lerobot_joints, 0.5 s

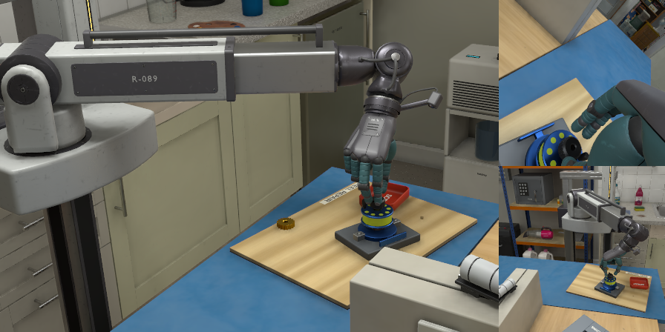R joints -38 88 160 -34 -105 114, 588 293 107, 1 0 -100, 18 -98 0, 30, tips 15 25 122, 24 69 123, 6 71 123, -9 31 78, -18 32 70. Torso joints 705. Camera 1248 -819 751, -59 69 -41, 77 63 -6
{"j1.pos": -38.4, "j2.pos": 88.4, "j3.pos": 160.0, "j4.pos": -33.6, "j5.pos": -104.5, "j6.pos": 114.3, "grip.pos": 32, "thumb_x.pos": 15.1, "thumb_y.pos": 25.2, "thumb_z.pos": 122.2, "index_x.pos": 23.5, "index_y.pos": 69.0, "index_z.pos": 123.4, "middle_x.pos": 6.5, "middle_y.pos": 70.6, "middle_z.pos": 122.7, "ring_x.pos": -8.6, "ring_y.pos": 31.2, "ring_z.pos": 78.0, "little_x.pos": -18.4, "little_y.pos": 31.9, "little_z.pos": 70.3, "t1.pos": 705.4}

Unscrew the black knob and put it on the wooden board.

{"j1.pos": -38.0, "j2.pos": 87.2, "j3.pos": 174.7, "j4.pos": -31.6, "j5.pos": -107.5, "j6.pos": 120.3, "grip.pos": 4, "thumb_x.pos": 16.3, "thumb_y.pos": 43.3, "thumb_z.pos": 117.3, "index_x.pos": 22.2, "index_y.pos": 55.0, "index_z.pos": 121.6, "middle_x.pos": 6.0, "middle_y.pos": 59.2, "middle_z.pos": 120.5, "ring_x.pos": -8.6, "ring_y.pos": 30.2, "ring_z.pos": 74.0, "little_x.pos": -16.9, "little_y.pos": 31.4, "little_z.pos": 66.7, "t1.pos": 705.4}
